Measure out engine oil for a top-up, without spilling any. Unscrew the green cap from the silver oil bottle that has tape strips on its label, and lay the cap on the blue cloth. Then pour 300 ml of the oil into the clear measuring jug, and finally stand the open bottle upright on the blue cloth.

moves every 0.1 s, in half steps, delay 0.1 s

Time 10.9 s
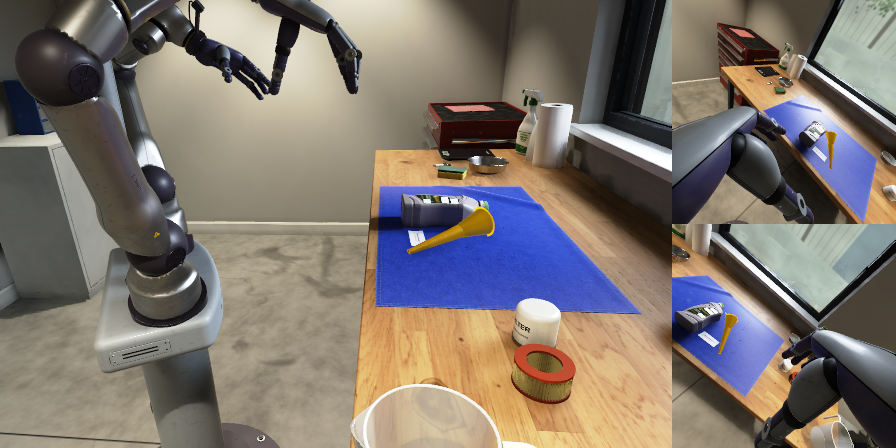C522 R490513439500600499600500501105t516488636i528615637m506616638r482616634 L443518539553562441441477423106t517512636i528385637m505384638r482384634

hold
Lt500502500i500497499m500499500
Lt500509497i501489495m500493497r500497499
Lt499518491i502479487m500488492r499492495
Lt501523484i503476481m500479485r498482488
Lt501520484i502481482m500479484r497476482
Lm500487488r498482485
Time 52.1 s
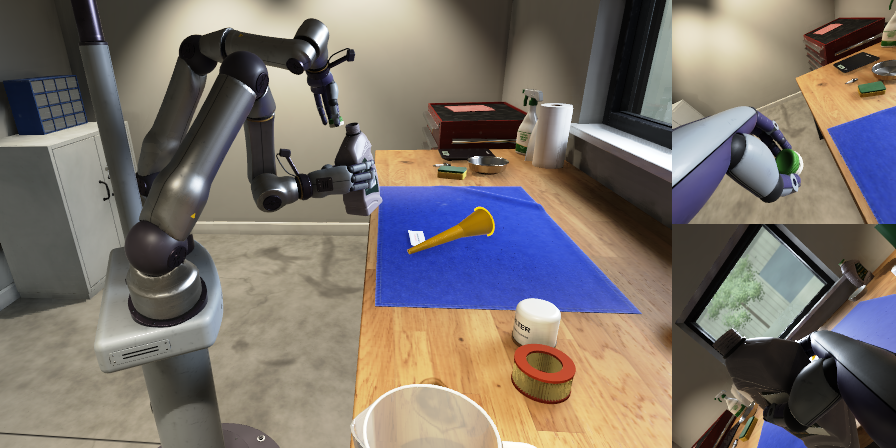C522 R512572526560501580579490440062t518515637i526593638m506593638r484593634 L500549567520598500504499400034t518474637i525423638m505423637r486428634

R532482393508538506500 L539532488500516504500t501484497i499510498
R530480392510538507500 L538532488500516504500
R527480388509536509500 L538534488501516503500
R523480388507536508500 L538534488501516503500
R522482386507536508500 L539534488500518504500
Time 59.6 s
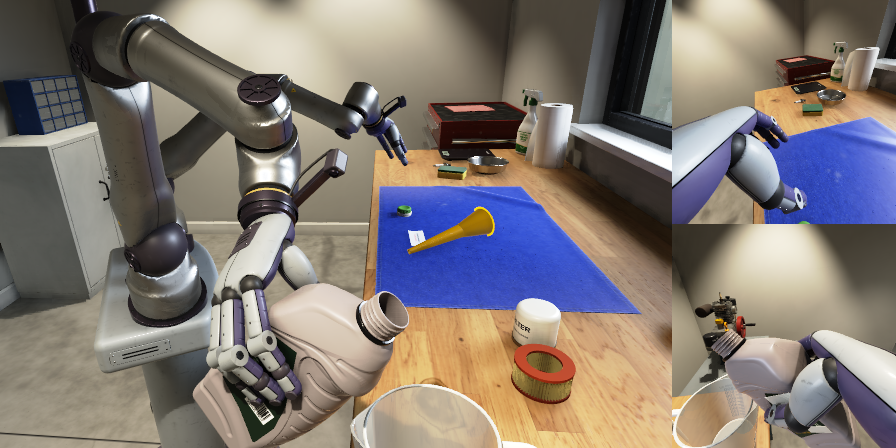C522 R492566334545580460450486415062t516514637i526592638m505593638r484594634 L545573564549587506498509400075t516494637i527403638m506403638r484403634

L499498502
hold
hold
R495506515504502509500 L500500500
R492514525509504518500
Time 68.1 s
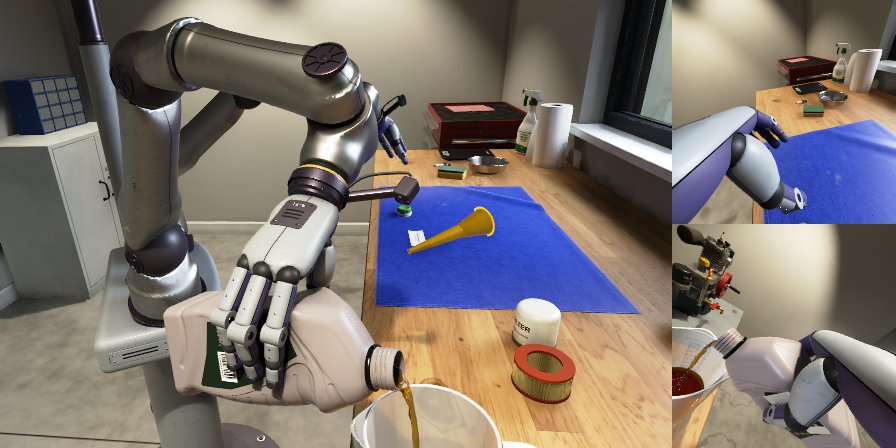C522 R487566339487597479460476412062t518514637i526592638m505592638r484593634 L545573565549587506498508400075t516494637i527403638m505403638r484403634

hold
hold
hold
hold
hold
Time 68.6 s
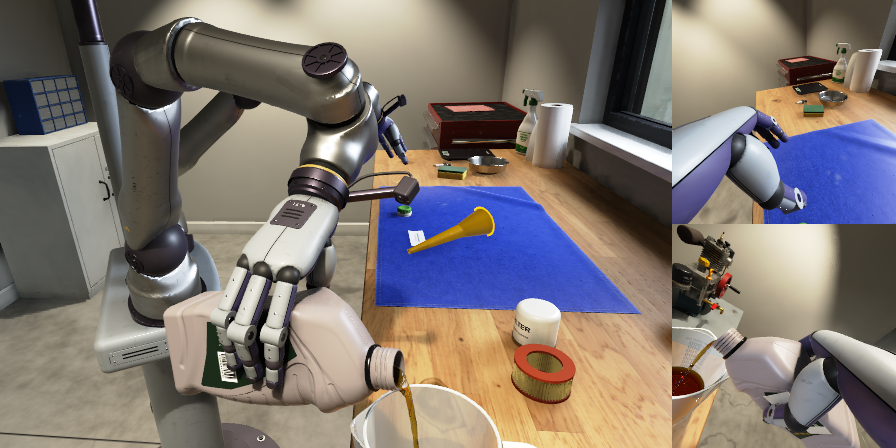C522 R487566339487597479460476412062t518514637i526592638m506592638r484593634 L545573565549587506498508400075t516494637i527403638m506403638r484403634

hold
hold
hold
hold
hold
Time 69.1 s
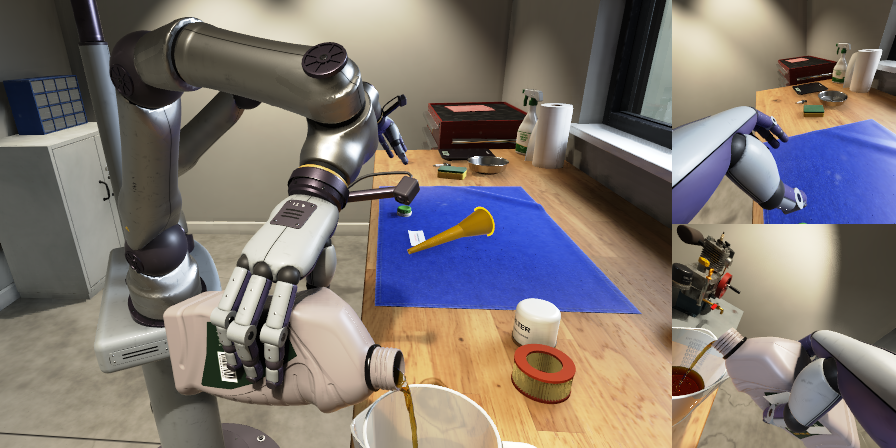C522 R487566339487597479460476412062t518514637i526592638m505592638r484593634 L545573565549587506498508400075t516494637i527403638m505403638r484403634

R499498502498500495500
R497500501496500487500
R496502500494500481500
R497502501492500480500
R499500502493500479500
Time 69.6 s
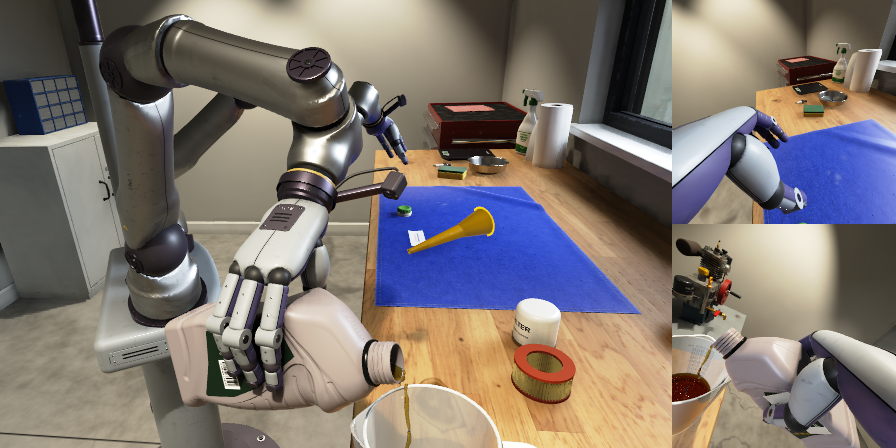C522 R487567339500597474457477413062t518514637i526592638m505592638r484593634 L545573565549587506498508400075t516494637i527403638m506403638r484403634

R499502502493500479500
R500502500493500479500
R503502499493500479500
R503502499494500481500
R502502501496500487500
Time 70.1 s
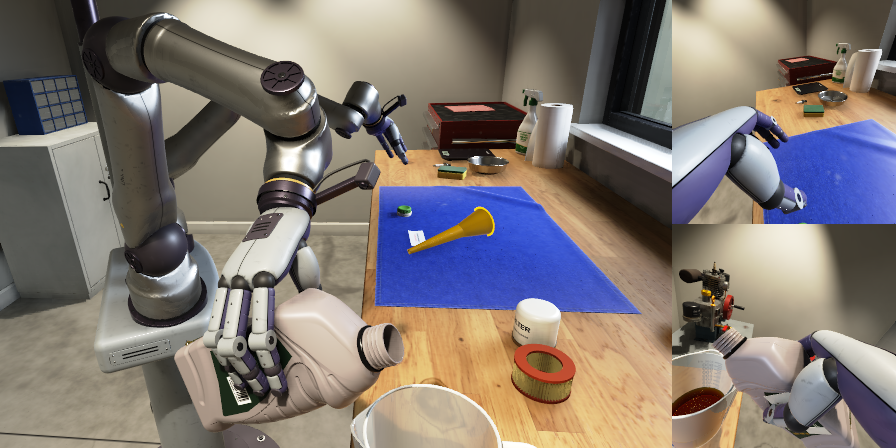C522 R488569338521592468452481414062t518514637i526592638m505592638r484593634 L545573565549587506498508400075t516494637i527403638m505403638r484403634

hold
hold
hold
hold
R500498500
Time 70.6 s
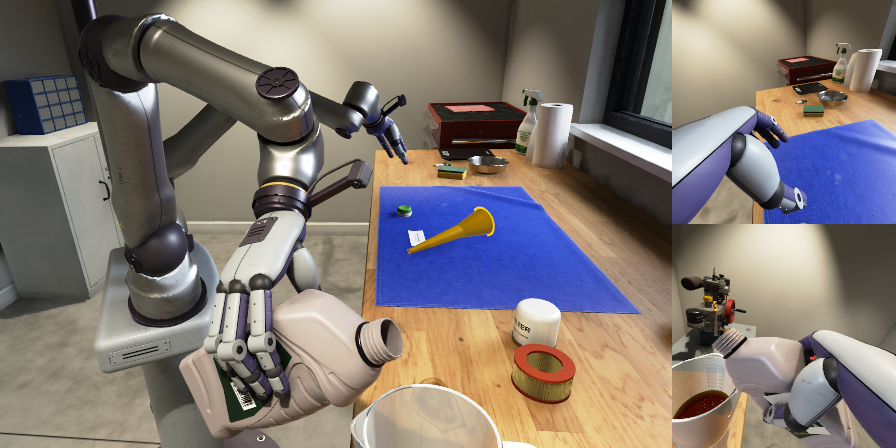C522 R488569338524591467452481414062t518514637i526592638m506592638r484593634 L545573565549587506498508400075t516494637i527403638m506403638r484403634

R500498500500500500500
R500494500499500497500
R502492501496498494500
R504488500493494487500
R508484497491494478500
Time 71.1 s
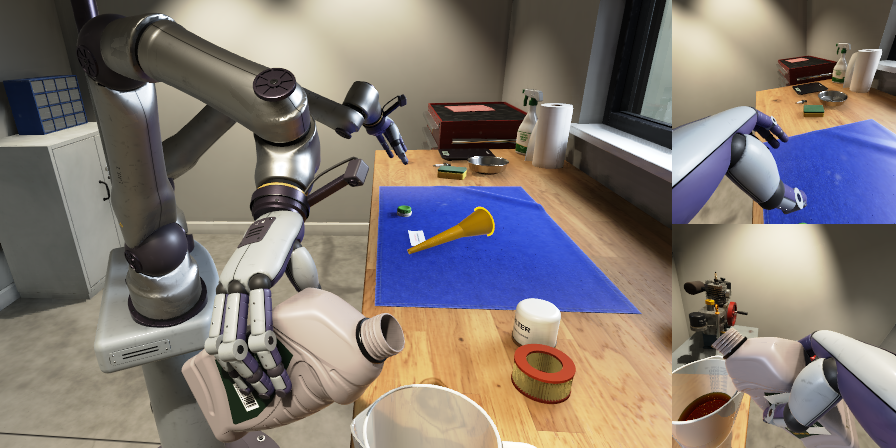C522 R489568338530589465453482414062t518514637i526592638m505592638r484593634 L545573565549587506498508400075t516494637i527403638m506403638r484403634

R511476496489496468500
R516468504488498462500
R523454530488498461500
R530450560490496462500
R531458585494492468500
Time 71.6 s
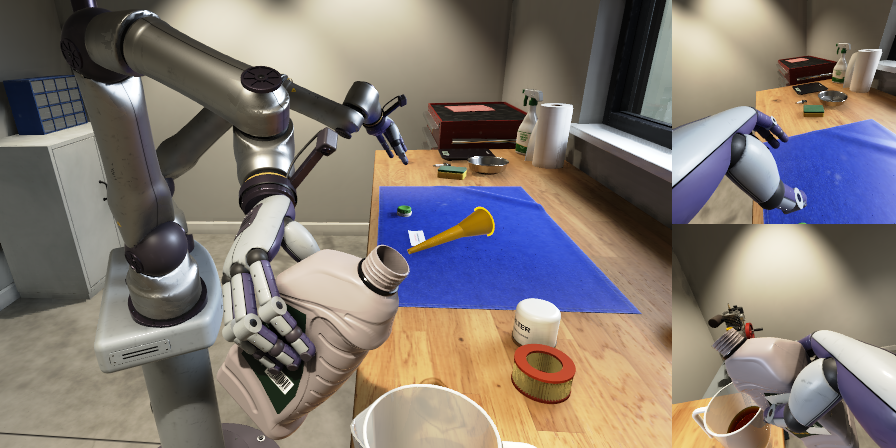C522 R497556346562566458451491413062t518514637i526592638m505593638r484593634 L545573565549587506498508400075t516494637i527403638m506403638r484403634

R533470599499490475500
R534478607500488478500
R536486606499484479500
R542490604501482480500
R546496604500482482500
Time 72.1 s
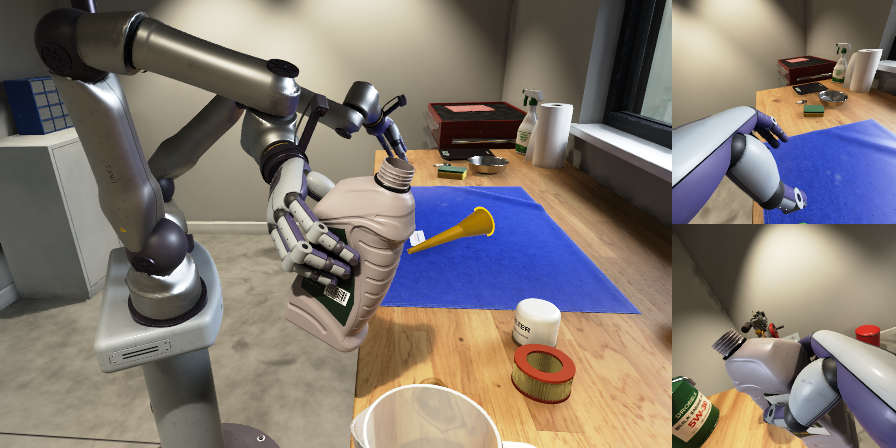C522 R507551372579551466461498408062t517514637i526592638m506593638r484593634 L545573565549587506498508400075t516494637i527403638m505403638r484403634

R549500603500480482500
R553504600502476483500
R556510598501474485500
R558514599500474487500
R560516595499474488500
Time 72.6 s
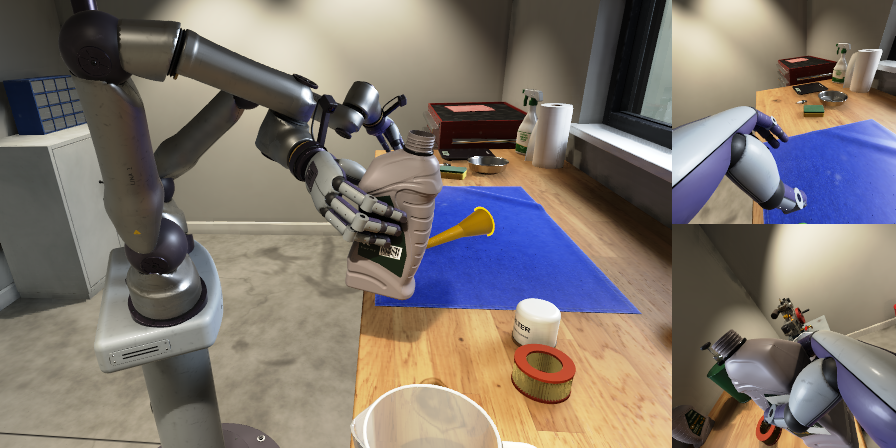C522 R524553404592537486484503401062t517514637i526592638m505593638r484594634 L545573565549587506498508400075t516494637i527403638m505403638r484403634

R562520591499472488500
R565524589500470491500
R567526585499468493500
R570530582499468493500
R570534578499468493500
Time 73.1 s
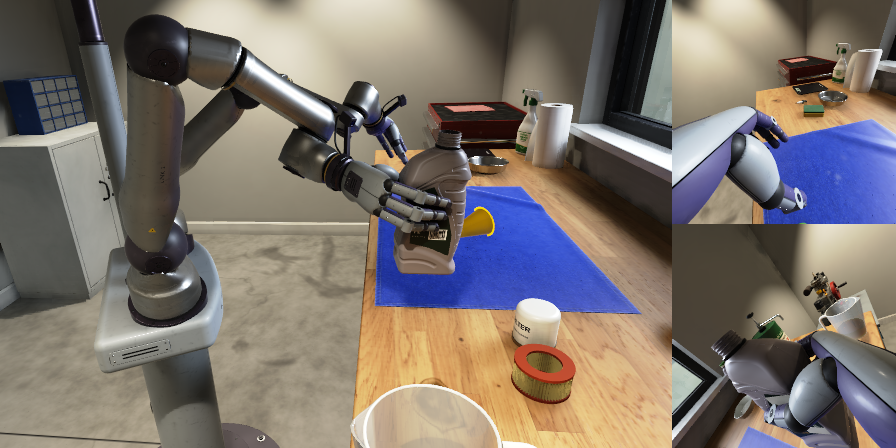C522 R541559426595529510510503401062t517514637i526592638m506593638r484594634 L545573565549587506498508400075t516494637i527403638m506403638r484403634

R573538577500466496500
R573540573500466496500
R571540565499468497500
R564540555498470499500
R549540540498478499500
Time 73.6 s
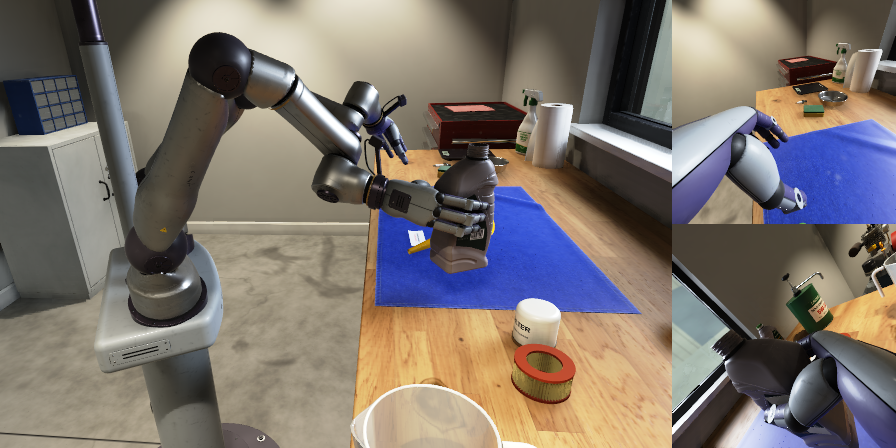C522 R560571447588526539540502408062t517514637i526592638m505593638r484594634 L545573565549587506498508400075t516494637i527403638m505403638r484403634

R534542526500486500500
R519538512500492500500
R508532502
R501524498
R501518498
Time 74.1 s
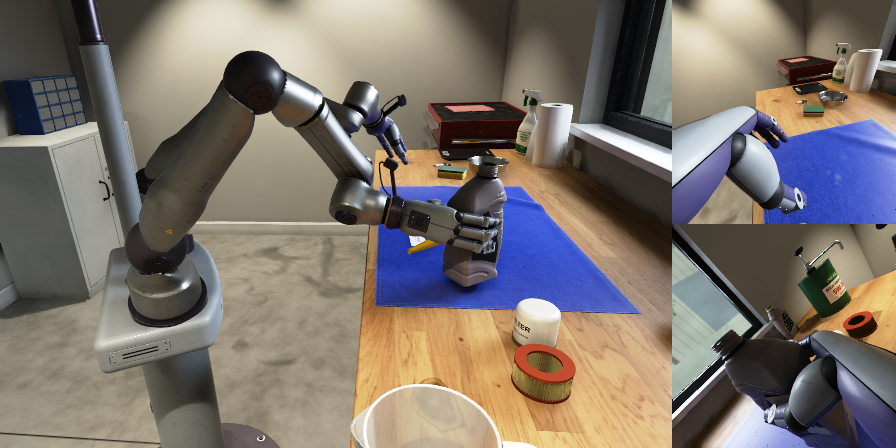C522 R565581451585526546547502412062t517514637i526592638m505593638r484594634 L545573565549587506498508400075t516494637i527403638m506403638r484403634

R498508499500500500500
hold
R499496497
R501498498498500499500
R500498500
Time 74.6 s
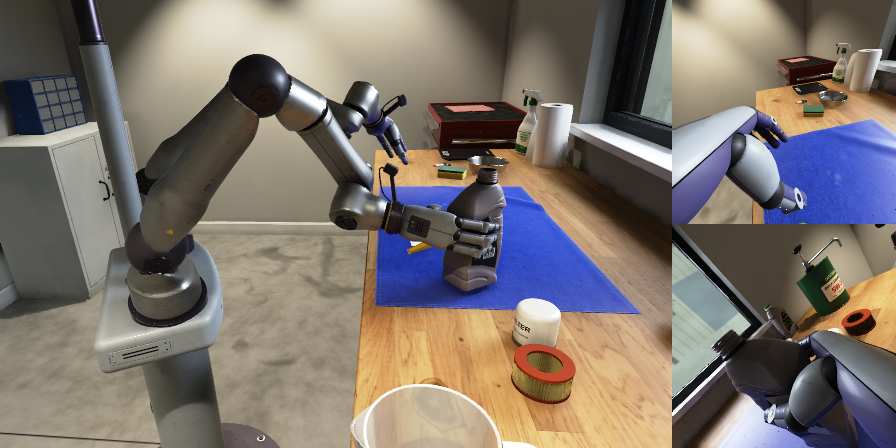C522 R565582451585526545547501412062t517514637i526592638m505593638r484594634 L545573565549587506498508400075t516494637i527403638m505403638r484403634

hold
hold
R500502500
R500508500
R500510500
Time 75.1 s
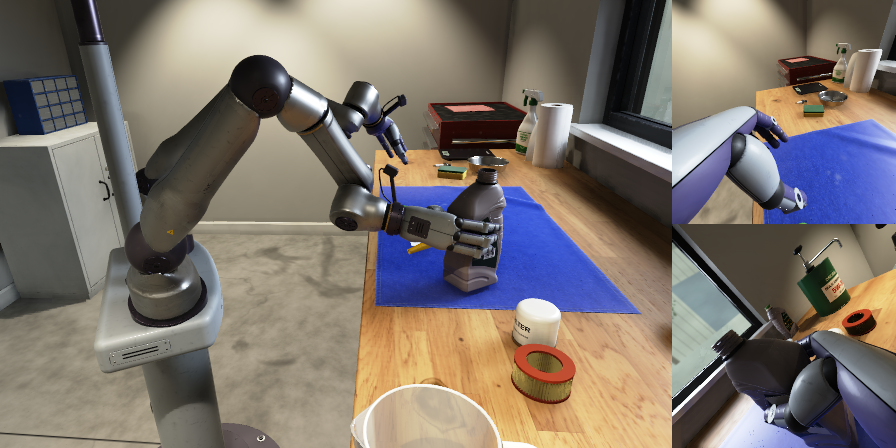C522 R565583451585526545547501412062t517514637i526592638m506593638r484594634 L545573565549587506498508400075t516494637i527403638m505403638r484403634

R498510499
R498510499
R500510500
R500512500
R500496500
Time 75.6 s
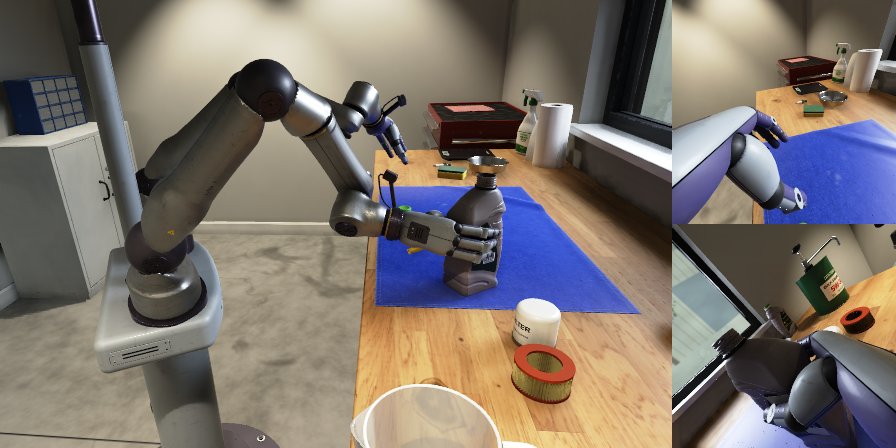C522 R565585451586525545547500412062t518514637i526592638m506593638r484593634 L545573565549587506498508400075t516494637i527403638m506403638r484403634

hold
hold
hold
hold
hold
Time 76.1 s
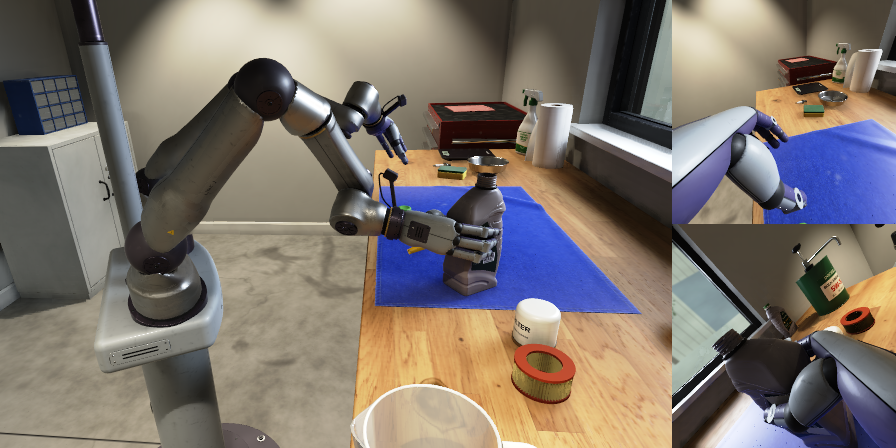C522 R565584451585526545547501412062t517514637i526592638m505593638r484594634 L545573565549587506498508400075t516494637i527403638m506403638r484403634

R500502500t505560478i497464493m500478495r500493500
Rt502534496i499484501m500493499r500503501
R500504500t499493502i501505503m500512500r499513501
Rt500479499i502519500m500520499r498519500
Rt499473496i502520498m500522499
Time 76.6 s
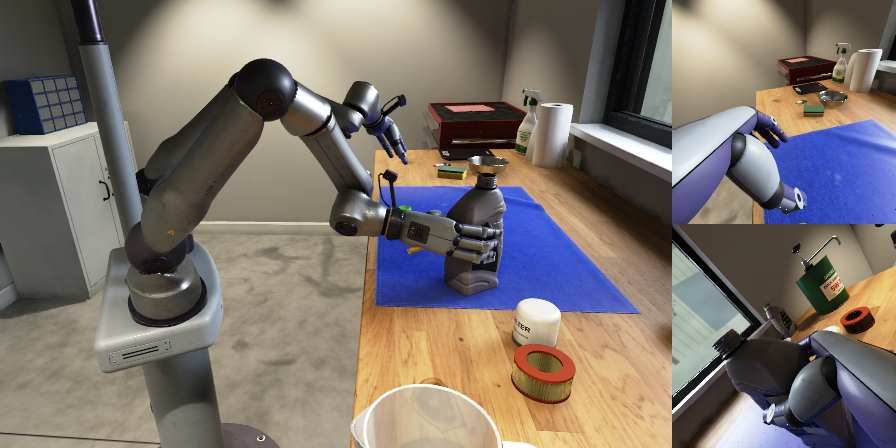C522 R565585451585525545547501412077t517507639i527600640m505603639r483605635 L545573565549587506498508400075t516494637i527403638m505403638r484403634

Rt499475494i502519495m500512499r499509499
Rt500490498i501511496m500503500
Rt500500501
R495498497i500498501
R487498494i499495502
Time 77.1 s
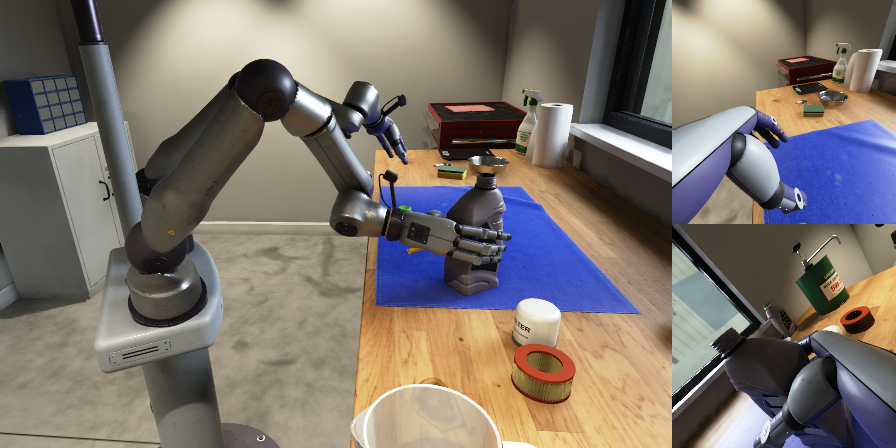C522 R565585451585526545547501412105t516488636i529619636m505614638r483614634 L545573565549587506498508400075t516494637i527403638m505403638r484403634

R482496491i499494502
R477496488
R466492483
R456490476t500501500
R442484469498500504500
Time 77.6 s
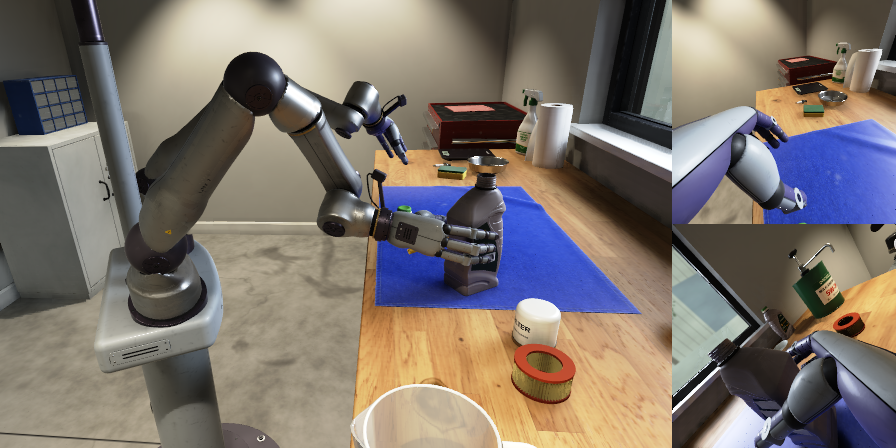C522 R555583446585526545547501412105t517490636i528613638m506614638r483614634 L545573565549587506498508400075t516494637i527403638m506403638r484403634

R431474463496500509500
R430460460489500521500
R437450461484500532500
R451452473484500532500
R465458485486498529500
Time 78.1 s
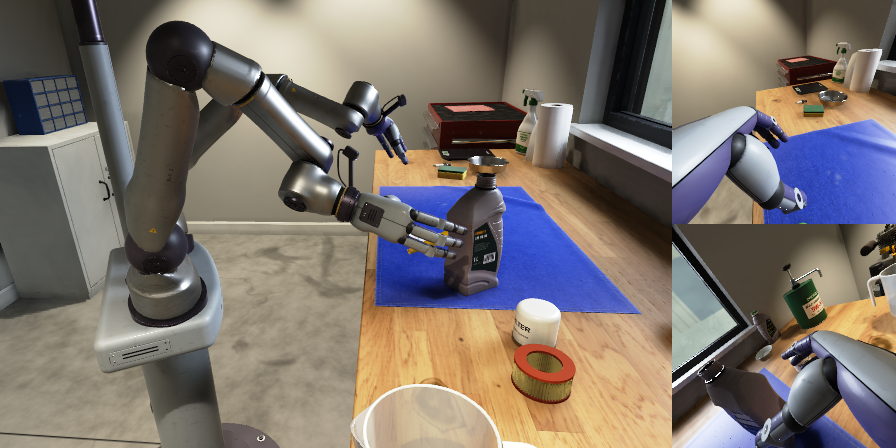C522 R538573436577549540546501411105t517490636i528613638m505614638r483614634 L545573565549587506498508400075t516494637i527403638m505403638r484403634

R479470492490498520500
R488480496494498513500
R496492498
hold
hold
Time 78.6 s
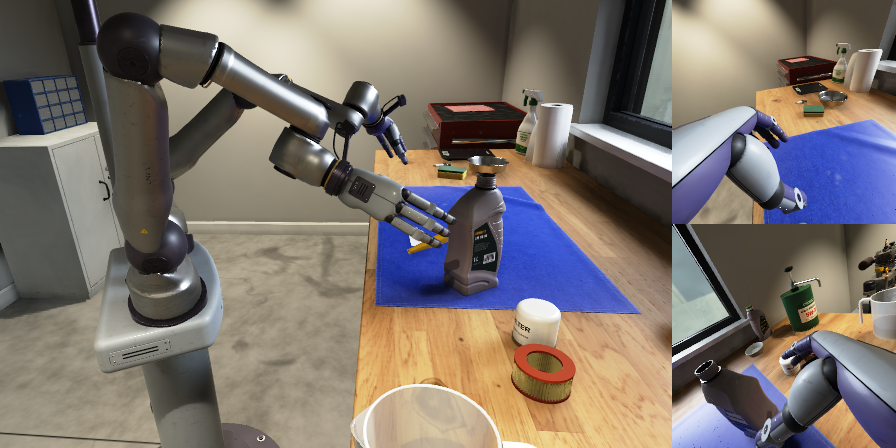C522 R536569435573557539546501411105t517490636i528613638m506614638r483614634 L545573565549587506498508400075t516494637i527403638m506403638r484403634

hold
hold
hold
hold
hold
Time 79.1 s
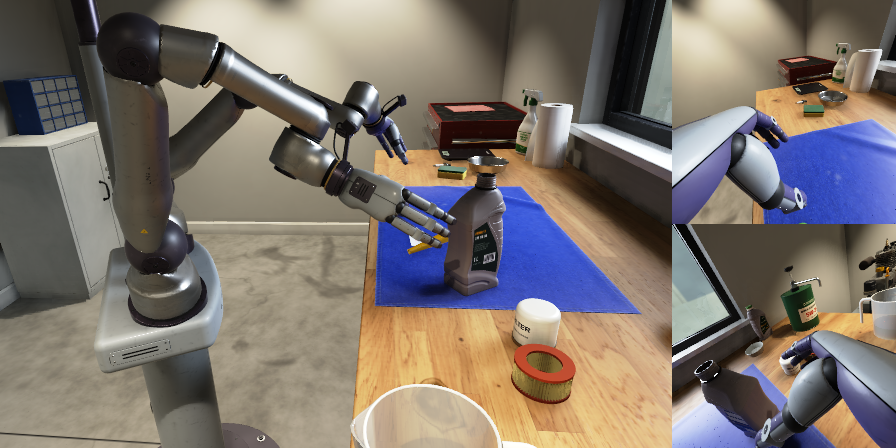C522 R536569435573557539546501411105t517490636i528613638m506614638r483614634 L545573565549587506498508400075t516494637i527403638m505403638r484403634

hold
hold
hold
hold
hold
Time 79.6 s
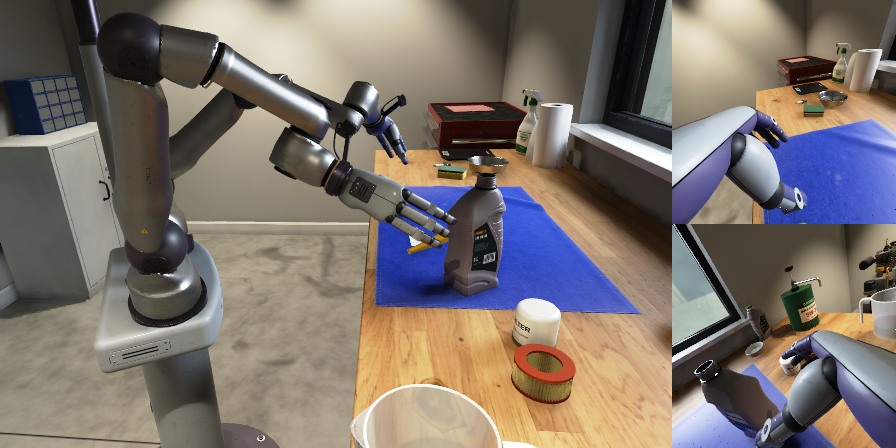C522 R536569435572557539546501411105t517490636i528613638m505614638r483614634 L545573565549587506498508400075t516494637i527403638m506403638r484403634

hold
hold
hold
hold
hold
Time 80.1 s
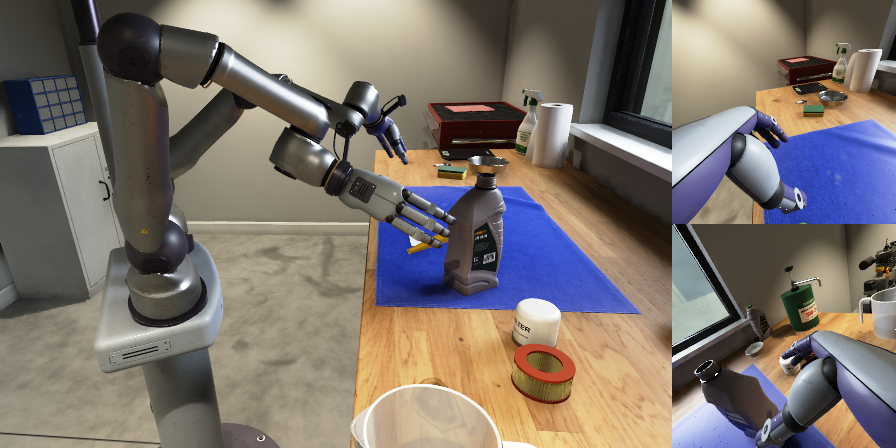C522 R536569435572557539546501411105t517490636i528613638m505614638r483614634 L545573565549587506498508400075t516494637i527403638m505403638r484403634

done
